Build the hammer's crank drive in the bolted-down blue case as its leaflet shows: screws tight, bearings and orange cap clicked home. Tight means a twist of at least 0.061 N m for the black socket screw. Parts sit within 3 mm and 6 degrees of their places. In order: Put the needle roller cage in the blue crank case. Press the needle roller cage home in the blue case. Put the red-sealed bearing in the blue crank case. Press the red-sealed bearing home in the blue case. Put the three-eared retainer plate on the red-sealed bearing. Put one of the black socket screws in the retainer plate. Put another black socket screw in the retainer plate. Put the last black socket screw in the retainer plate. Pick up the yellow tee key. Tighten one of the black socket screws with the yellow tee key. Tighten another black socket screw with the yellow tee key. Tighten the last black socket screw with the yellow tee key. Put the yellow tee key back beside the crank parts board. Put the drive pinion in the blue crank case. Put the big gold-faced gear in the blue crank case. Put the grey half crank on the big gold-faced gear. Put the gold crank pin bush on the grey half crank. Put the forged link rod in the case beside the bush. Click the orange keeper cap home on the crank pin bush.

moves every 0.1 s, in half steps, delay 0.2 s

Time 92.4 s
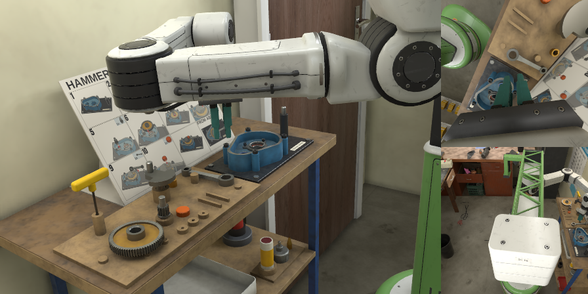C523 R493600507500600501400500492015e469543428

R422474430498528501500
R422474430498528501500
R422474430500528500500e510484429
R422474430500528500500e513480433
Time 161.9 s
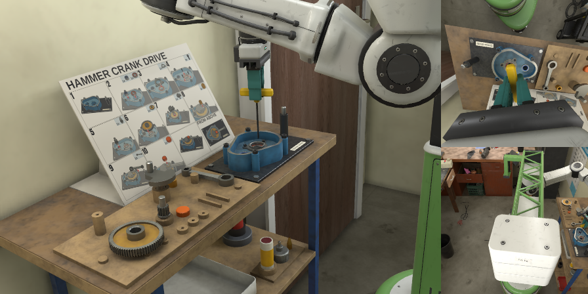C523 R516587531500600500470500405015e482514457

R506508495500398500500e496512501
R503510498500406500500e500502500
R502512499500432500500e504494502
R503516500500468500500
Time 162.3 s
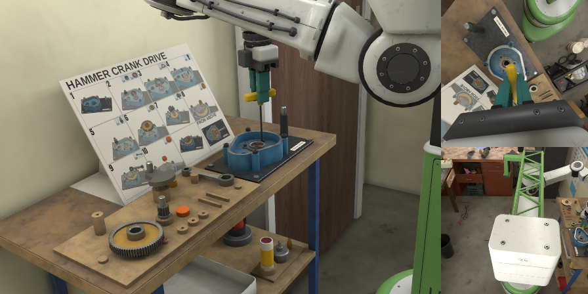C523 R518588530500600500554500416015e482513457

R502514499
hold
hold
hold
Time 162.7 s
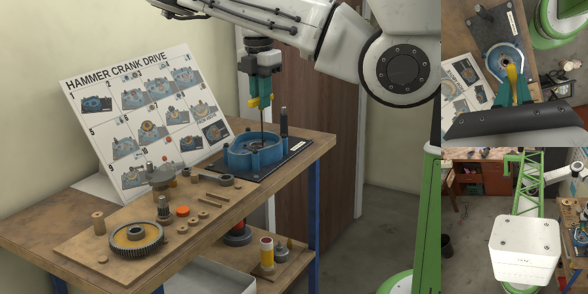C523 R519591530500600500572500430015e483513458

R500504503
R500506503
R500508500
R500506500
R500506500502500499500
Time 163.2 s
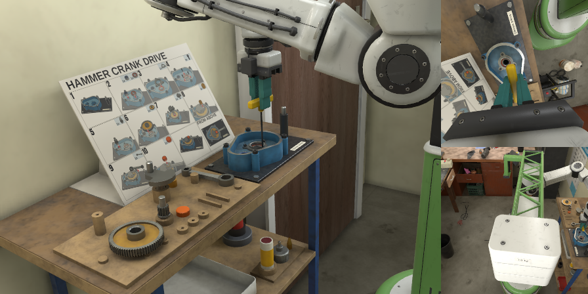C523 R519592530500600500572500430015e483513458

hold
hold
hold
R500506500500544500500
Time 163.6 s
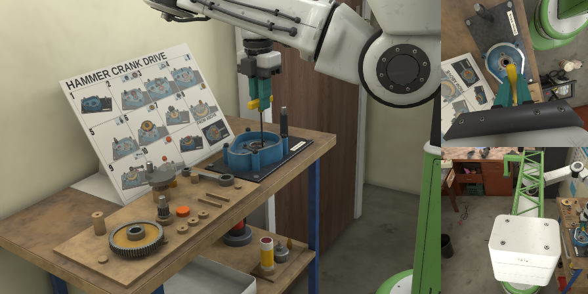C523 R518592530500600500572500430015e482514458

R500506500500590500500e493520500
R500506500502608499500
R500506500502608499500e493520497
R500506500500608500500
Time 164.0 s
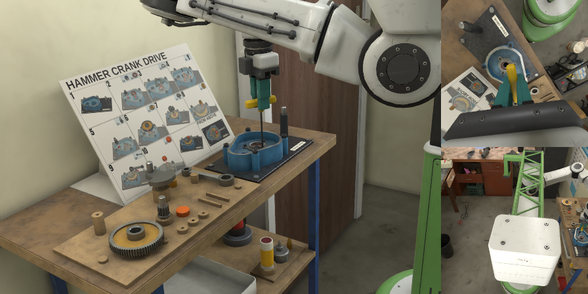C523 R519592530500600500537500407015e482515458

R500506500500610500500
R500502500500610500500e494520499
R500502500500608500500
R500502500500608500500e497518502
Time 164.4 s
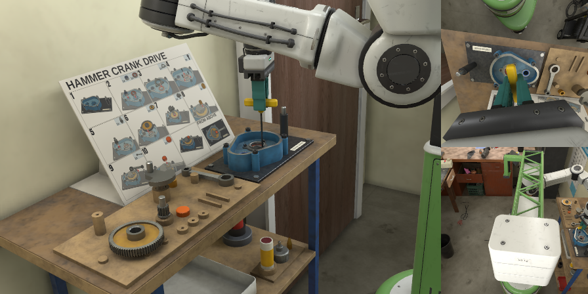C523 R519593530500600500459500409015e480520458

R500502500500610500500e496512498
R500502500500610500500
R500502500500608500500e497514500
R500502500500608500500
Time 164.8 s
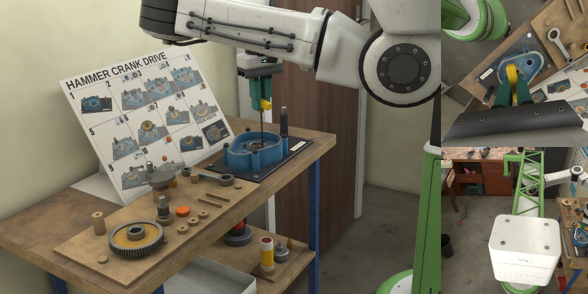C523 R519593530500600500410500457015e480523458

R500502500500610500500e496516498
R498502501500610500500
R498502501499608498500e497514500
R500502500502608499500
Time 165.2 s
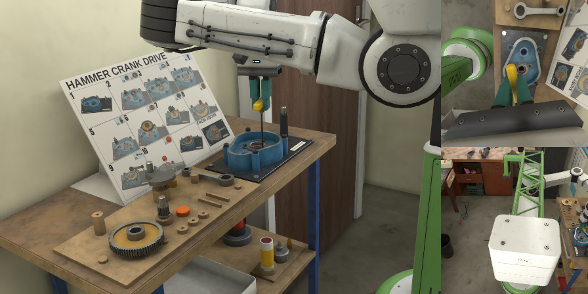C523 R519593530499600500407499536015e479526458

R500502500502608499500e498508497
R500502500502608499500
R500502500500610500500e498508497
R500502500500610500500
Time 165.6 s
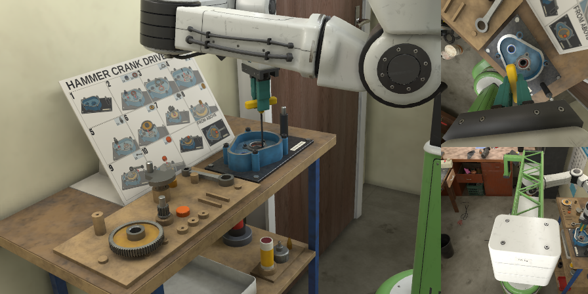C523 R518593530499600500461500592015e479529458

R501502502500608500500e498514501
R500502500502608499500e498508497
R500502500502610499500
R500502500502608499500e496512495
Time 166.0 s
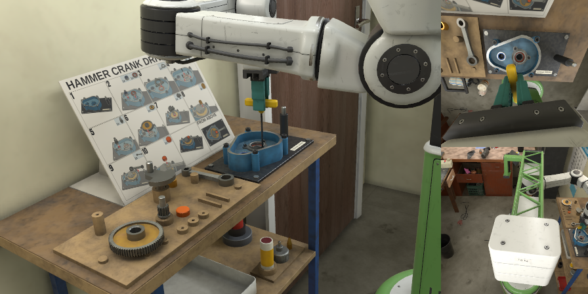C523 R519593530499600500548501587015e478531458

R500502500500608500500
R501502502500608500500e499506498
R500502500500602500500
R500496500502564499500
